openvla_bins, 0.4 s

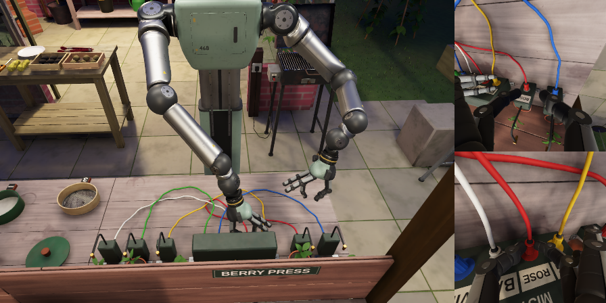R 74 310 1100, 30 88 37, 95 -29 -7, 9, tips 0 -15 144, 23 89 140, 0 12 146, -23 78 145. L 311 163 1100, -26 88 39, 96 24 11, 28, tips 0 24 145, 23 -103 129, 0 -22 146, -23 -102 129. Base. Camera 1037, -1 -73 -69

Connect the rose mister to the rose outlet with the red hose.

128 129 127 128 128 128 0 128 128 128 128 128 128 128 128 128 128 128 128 128 128 128 128 128 128 56 128 128 128 128 128 128 128 128 128 128 128 128 128 128 128
